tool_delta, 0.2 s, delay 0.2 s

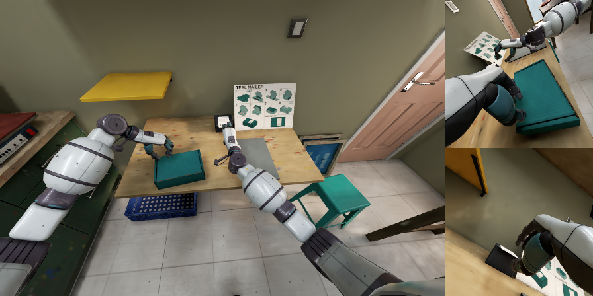R 23 591 678, -8 53 84, -7 -85 53, 36, tips 21 30 153, 30 86 155, 6 86 155. L -300 571 483, 2 100 1, -90 3 -44, 28, tips 21 -34 153, 30 -82 154, 6 -82 154. Base. Head -4 47. Camera 1489, 0 73 68, 100 0 0

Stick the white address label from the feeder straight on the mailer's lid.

R501509549498498502499t500500500i500500500m500500500 L500500500500500500501t500500500i500499500m500500500 B500500500
